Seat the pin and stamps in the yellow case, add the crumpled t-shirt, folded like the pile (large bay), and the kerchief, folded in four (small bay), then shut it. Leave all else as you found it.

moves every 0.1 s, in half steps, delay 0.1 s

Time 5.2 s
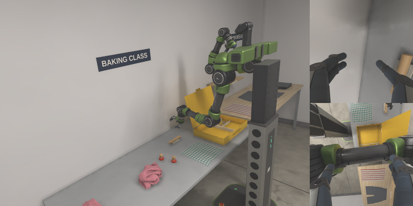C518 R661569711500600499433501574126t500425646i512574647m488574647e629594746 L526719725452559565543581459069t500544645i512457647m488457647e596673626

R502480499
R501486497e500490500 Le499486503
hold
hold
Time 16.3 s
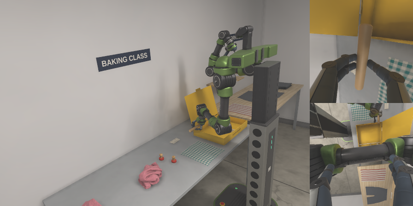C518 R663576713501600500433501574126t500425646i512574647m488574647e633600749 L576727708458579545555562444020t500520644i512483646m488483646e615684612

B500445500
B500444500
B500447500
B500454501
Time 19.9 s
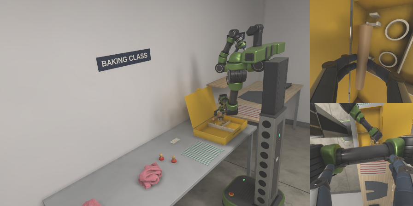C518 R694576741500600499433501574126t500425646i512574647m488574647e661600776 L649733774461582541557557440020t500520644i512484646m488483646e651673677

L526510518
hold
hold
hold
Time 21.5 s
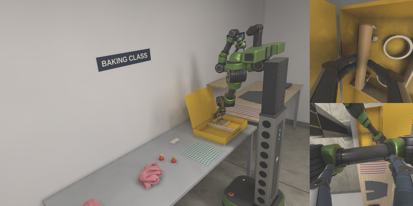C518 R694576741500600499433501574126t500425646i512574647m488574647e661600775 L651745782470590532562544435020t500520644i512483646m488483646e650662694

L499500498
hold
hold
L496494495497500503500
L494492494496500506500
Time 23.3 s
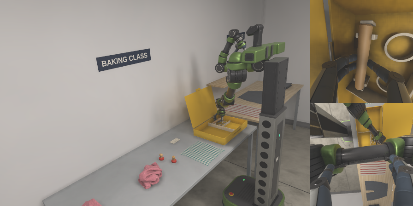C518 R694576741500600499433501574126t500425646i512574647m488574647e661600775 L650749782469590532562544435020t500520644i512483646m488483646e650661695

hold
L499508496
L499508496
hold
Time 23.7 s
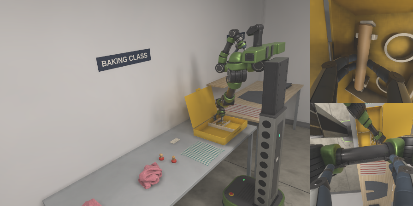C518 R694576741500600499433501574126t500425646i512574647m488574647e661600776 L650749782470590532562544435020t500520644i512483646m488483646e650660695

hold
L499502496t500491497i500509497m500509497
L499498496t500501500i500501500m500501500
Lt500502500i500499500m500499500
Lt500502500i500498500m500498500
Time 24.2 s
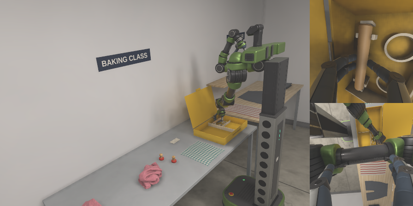C518 R694576741500600499433501574126t500425646i512574647m488574647e661600776 L650749782470590532562544435023t500522644i512482646m488482646e650661695

L501498496t500503500i500496500m500496500
Lt500506500i500492500m500492500
Lt500507501i500492500m500492500
Lt500504501
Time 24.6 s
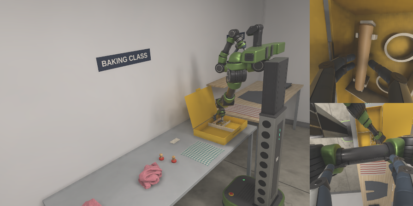C518 R694576741500600499433501574126t500425646i512574647m488574647e661600775 L650749782470590532562544435035t500527644i512475646m488475646e650661695

hold
hold
L501486497501500502500
L502474495503500503500
L505464492504500505500
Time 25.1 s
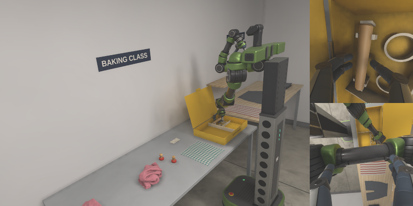C518 R694576741500600499433501574126t500425646i512574647m488574647e661600776 L650748782470590532562544435040t500529645i512472646m488472646e650662694

L505462490506502504500
L507458483508502505500
L507456472510502509500
L507454461510502511500
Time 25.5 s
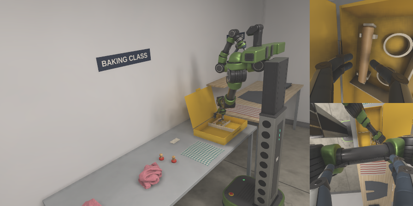C518 R694576741500600499433501574126t500425646i512574647m488574647e661600775 L651742781468588535560548436040t500529645i512472646m488472646e650666689

L507452459513502512500
L506452457513500512500
L507454461513500512500
L505468473
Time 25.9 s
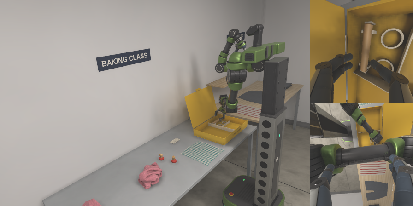C518 R694576741500600499433501574126t500425646i512574647m488574647e661600776 L652734775462583541556556439040t500529645i512472646m488472646e651673677

hold
hold
L499498498
hold
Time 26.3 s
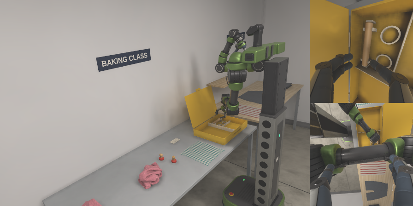C518 R694576741500600499433501574126t500425646i512574647m488574647e661600776 L652730772459580544554560441040t500529645i512472646m488472646e651675672

L495498491502502499500t500505500i500495500m500495500
L473496465502508499500t500511500i500489500m500489500
L446496434500514500500
L428494411501518502500
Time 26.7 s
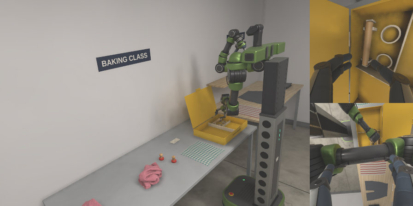C518 R694576742500600499433501574126t500425646i512574647m488574647e661600776 L650730769461580546552560440053t500535645i512466646m488466646e649678666

L420494403501520502500
L418494402501520502500
L418494402501520502500
L420494403501520502500
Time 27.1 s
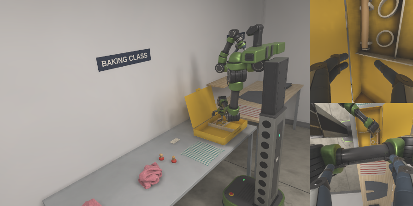C518 R694576741500600499433501574126t500425646i512574647m488574647e661600776 L638729755466580550546560435061t500539645i512462646m488462646e646682653

L420494403501520502500
L420494403501520502500
L420494403501520502500
L420494403500518500500
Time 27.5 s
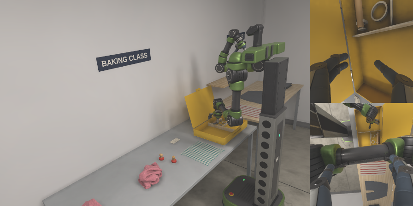C518 R694576741500600499433501574126t500425646i512574647m488574647e662600776 L624728738472579554537561430061t500539645i512461646m488461646e645684635

L421494405500518500500
L421494405501520502500
L421494405499520503500
L419496406494524502500
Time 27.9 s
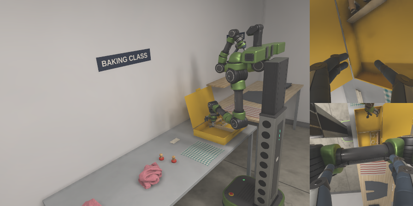C518 R694576741500600499433501574126t500425646i512574647m488574647e661600776 L608727720480579558527561426061t500539645i512461646m488461646e651683621

L418500408488528502500
L416502409482530502500
L417502411480530503500
L417502411480532503500
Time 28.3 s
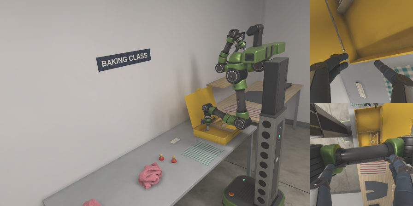C518 R694576741500600499433501574126t500425646i512574647m488574647e661600776 L594727703489583555513556418061t500540645i512461646m488461646e654683623

L416502409480532503500
L416502409479532501500
L417502411479532501500
L415502412480532503500
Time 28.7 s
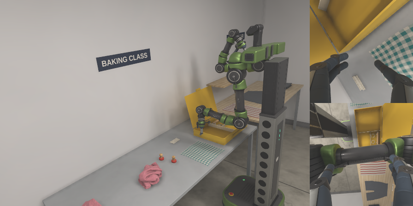C518 R694576741500600499433501574126t500425646i512574647m488574647e661600776 L580728687499588547496547412061t500540645i512461646m488461646e651683630

L415502412480532503500
L415500412478532504500
L415500412478532504500
L415500412478532504500
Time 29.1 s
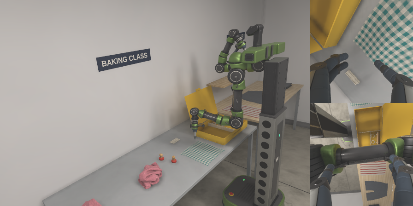C518 R694576741500600499433501574126t500425646i512574647m488574647e661600776 L565728672506593536478536409061t500540645i512461646m488461646e643684634

L417502411480532503500
L419504419482530504500
L422506426484526508500
L425506434486524509500
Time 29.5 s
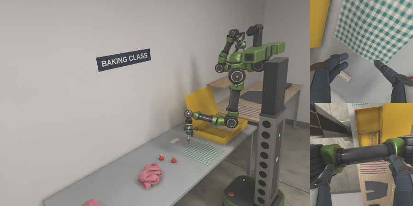C518 R694576741500600499433501574126t500425646i512574647m488574647e661600776 L551729656511597524461526412061t500540645i512461646m488461646e634683636

L426508435487524511500
L427508435487524511500
L427508435487524511500
L429506434486522509500
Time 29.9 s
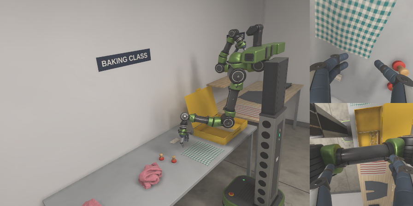C518 R694576741500600499433501574126t500425646i512574647m488574647e661600776 L538731644508599515447517417061t500540645i512461646m488461646e627682636

L429506434486524509500
L429506434489524510500
L429508434489524510500
L429506434489522510500
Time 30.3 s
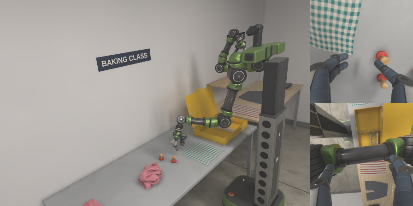C518 R694576741500600499433501574126t500425646i512574647m488574647e661600776 L525732633505600507435508425061t500540645i512461646m488461646e619680635

L435506438489522510500
L456504456492516507500
L479500478
hold
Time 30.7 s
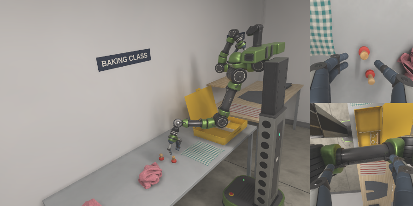C518 R694576741500600499433501574126t500425646i512574647m488574647e661600776 L515734623501600501426501433061t500540645i512461646m488461646e614678634

hold
hold
hold
hold
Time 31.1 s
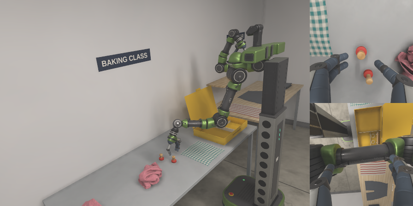C518 R694576741500600499433501574126t500425646i512574647m488574647e661600776 L514734623500600500426500433061t500540645i512461646m488461646e614678634

L503498501
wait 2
L501512504t500495500i500505500m500505500
L499528504
L498538505i500505500
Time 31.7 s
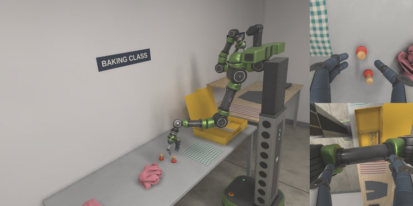C518 R694576741500600499433501574126t500425646i512574647m488574647e661600776 L514735623500600500426501433057t500537645i512463646m488463646e614678634

L497540503t500496500i500505500m500505500
L499536503t500499500i500501500m500501500
L500534500t500494500i500504500m500504500
L502532499t500497500i500502500
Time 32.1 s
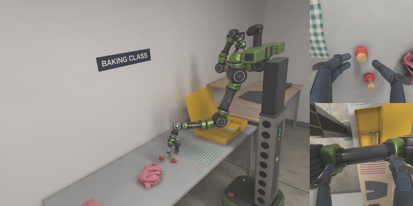C518 R694576741500600499433501574126t500425646i512574647m488574647e661600776 L513742624500600500426501433049t500534645i512468646m488467646e613678634

L504528499t500494499i500505499m500505499
L504518499t500500501i500501500m500501500
L504508499t500501501
Lm500499501
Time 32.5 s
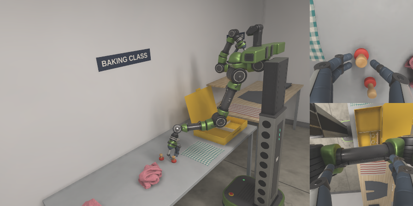C518 R694576741500600499433501574126t500425646i512574647m488574647e661600776 L513747623500600500426501433042t500530645i512471646m488471646e612678634

Lt500501500
L503498501
Lt500495500i500504500m500504500
Lm500505500
Lt500495500i500504500m500505500
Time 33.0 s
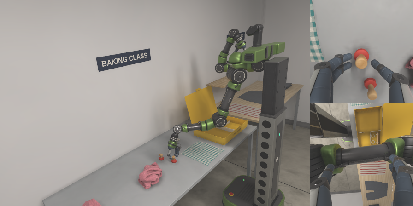C518 R694576741500600499433501574126t500425646i512574647m488574647e661600776 L514747624500600500426500433043t500530646i512471646m488471647e612678634

Lt500494500i500504500m500505500
Lt500495500i500504500m500505500
Lt500495500i500504500m500505500
Lt500494500i500504500m500505500
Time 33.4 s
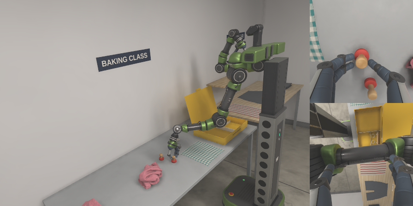C518 R694576741500600499433501574126t500425646i512574647m488574647e661600776 L514747624500600500426500433028t500522646i512477646m488478647e612678634

Lt500494500i500504501m500505500
Lt500499500i500504501m500505500
Li500501500m500501500
Lt500490496i500506498m500506498
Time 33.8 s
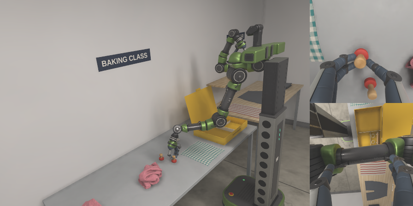C518 R694576741500600499433501574126t500425646i512574647m488574647e661600776 L514747624500600500426500433022t500520646i512480647m488482647e612678634

Lt500480491i500511495m500512495
Lt500475488i500517493m500517493
hold
Lt500479490m500518492
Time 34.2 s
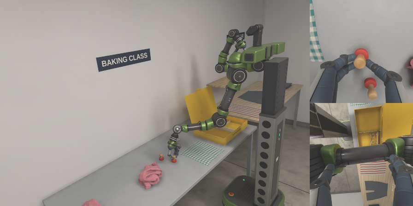C518 R694576741500600499433501574126t500425646i512574647m488574647e661600776 L514747624500600500426501433018t500516644i512481646m488482647e612678634

Lt500479491m500518493
Li500518493
hold
L502494499
L504476501
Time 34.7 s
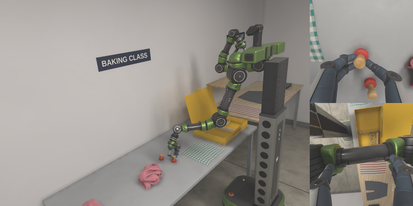C518 R694576741500600499433501574126t500425646i512574647m488574647e661600776 L514747624500600500426500433017t500516644i512481646m488482646e612678634

L505456502
L508442504
L511438507
L524442519
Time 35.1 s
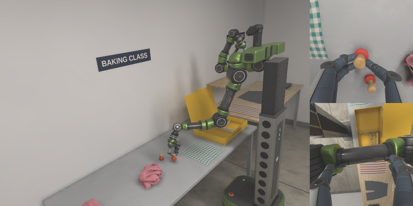C518 R694576741500600499433501574126t500425646i512574647m488574647e661600776 L514740624500600500426500433017t500516644i512481646m488482646e614678634

L538448535500502500500
L551454546500504500500
L554456549
L554456549500504500500
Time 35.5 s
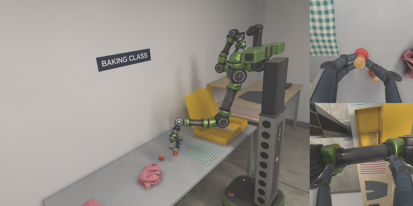C518 R694576741501600500433501574126t500425646i512574647m488574647e661600776 L520731630500600500425500434017t500516644i512481646m488482646e621681635

L554458550500506500500
L564468560500512500500
L578482569499518498500
L590490578499522498500
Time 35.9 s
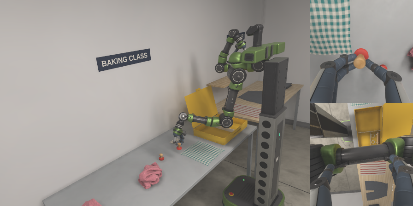C518 R694576741501600499433501574126t500425646i512574647m488574647e661600776 L530725640499600500422500438017t500516644i512481646m488482646e630683636

L591492582500526500500
L591492582502526499500
L591494580502526499500
L591494580502526499500
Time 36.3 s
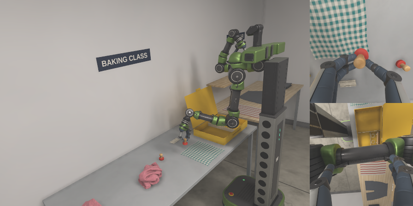C518 R694576741500600499433501574126t500425646i512574647m488574647e661600776 L546724654500600499413499450017t500516644i512481646m488482646e643684634

L591494580502526499500t500480491m500518492
L591494582502526499500
L591494582501526497500
L589494581501526497500
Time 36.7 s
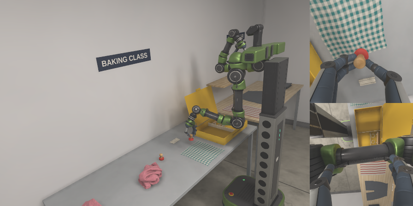C518 R694576741500600499433501574126t500425646i512574647m488574647e661600776 L560723667499600500407499462017t500516644i512481646m488482646e650684631

L589494581502526499500
L589494581502526499500
L589494582502526499500
L589494582499524498500
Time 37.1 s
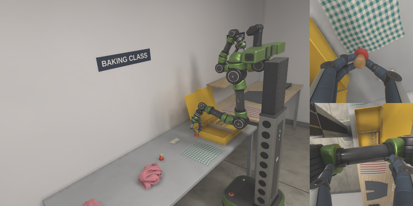C518 R694576741500600499433501574126t500425646i512574647m488574647e661600776 L575722681499600500403499478017t500516644i512481646m488482646e653683626

L585494578501524497500
L560496555502516499500
L531498527502508499500
hold
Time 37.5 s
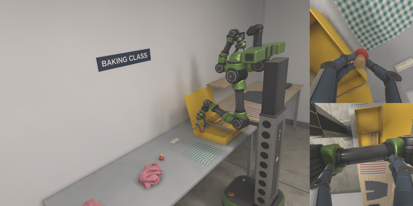C518 R694576741500600499433501574126t500425646i512574647m488574647e661600776 L590721695499600500400499492017t500516644i512481646m488482646e651683623

hold
hold
hold
hold
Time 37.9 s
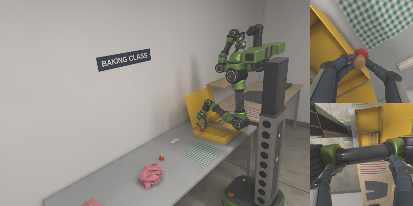C518 R694576741500600499433501574126t500425646i512574647m488574647e661600776 L590721695500600500400500492017t500516644i512481646m488482646e651683624

hold
L499500498
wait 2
Lt500481492i500519492
hold
